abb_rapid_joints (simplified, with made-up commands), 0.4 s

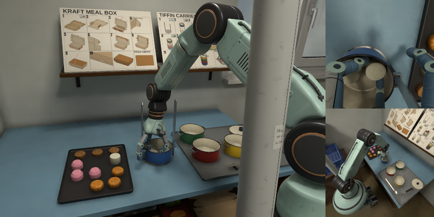R joints -19 43 92 10 43 -48, 470 211 42, -12 13 -98, 51 86 5, 72, tips 0 -33 147, 57 33 147, -29 18 148. Torso joints 281. Base. Camera -277 431 545, 88 -31 -37, -32 -95 3
MoveAbsJ [-18.8,42.8,92.2,10.2,42.6,-48.5], v10, fine, tool0;
g_MoveTo 72.4;
Set_thumb [0.0,-32.6,146.8];
Set_index [57.1,32.8,147.0];
Set_middle [-29.3,17.7,147.5];
Set_torso [281.3];
Set_base [0.0,0.0,0.0];

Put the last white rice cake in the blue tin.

MoveAbsJ [-18.8,40.5,92.3,9.8,44.6,-47.9], v30, fine, tool0;
g_MoveTo 66.0;
Set_thumb [0.0,-33.5,146.9];
Set_index [48.1,27.8,147.0];
Set_middle [-29.4,16.8,146.5];
Set_base [0.0,-0.1,0.0];
